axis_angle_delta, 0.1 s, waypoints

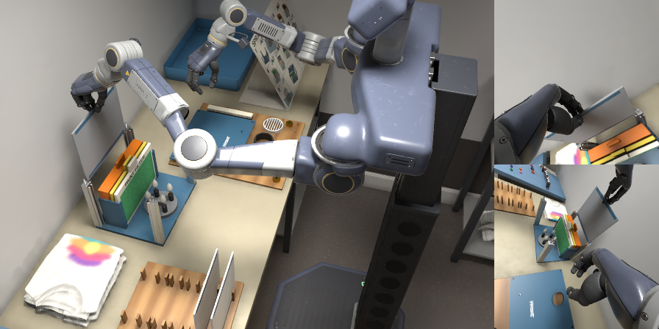R 533 -184 1083, 0 0 -100, 66 75 0, 27, tips 15 25 125, 24 67 125, 6 68 125, -10 40 66, -22 39 60. L 742 79 1165, 8 0 -100, -100 3 -8, 0, tips 14 -39 124, 23 -54 125, 6 -54 125, -10 -43 56, -22 -42 51. Base. Camera 54 992 2055, 20 -67 -72, -96 -28 0

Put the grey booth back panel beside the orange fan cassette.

right position: 0.0 0.0 0.0; rotation: 0.40 -0.61 -0.69 0.5; gripper: 2.7; thumb: 0.0 0.0 0.0; middle: 0.0 0.0 0.0; ring: 0.0 0.1 -0.1; little: 0.0 0.0 0.0
left position: 0.0 0.0 -0.2; rotation: -0.01 -0.14 -0.99 0.5; thumb: 0.1 -1.4 -0.5; index: -0.1 0.6 -0.3; middle: -0.1 0.8 -0.4; ring: 0.0 0.0 0.0; little: 0.0 0.0 0.0
base: 0.0 0.0 0.0
